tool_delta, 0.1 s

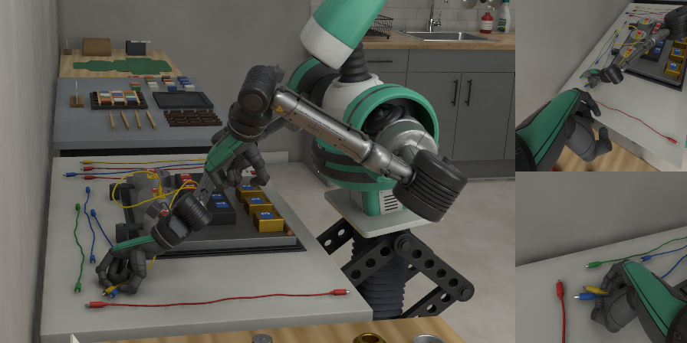R -257 684 1405, -26 85 -46, -87 0 49, 7, tips 18 31 105, 18 63 107, 6 43 70, -10 40 63, -21 39 57. L -3 421 1292, 37 90 22, 86 -25 -44, 11, tips 17 -28 107, 18 -66 108, 6 -43 74, -10 -40 66, -21 -39 59. Base. Camera 680, 1 29 96, 100 -4 0

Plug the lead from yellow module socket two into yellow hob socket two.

R499500502500500500509t499493502i499505501m500500505r500500504l500500501 L499500500500500500501i500500500m500500500r500500500l500500500 B500500500
